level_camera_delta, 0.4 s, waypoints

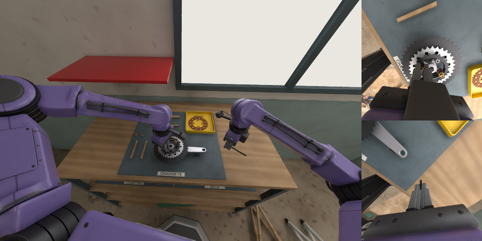R 218 474 301, 0 100 0, 64 0 77, 4. L -74 507 313, 0 100 0, 53 0 85, 9. Base. Head 13 46. Camera 597, 0 72 70, 100 0 0

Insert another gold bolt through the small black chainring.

R500500500500500500496 L499502500500588500491 B500500500 E500500
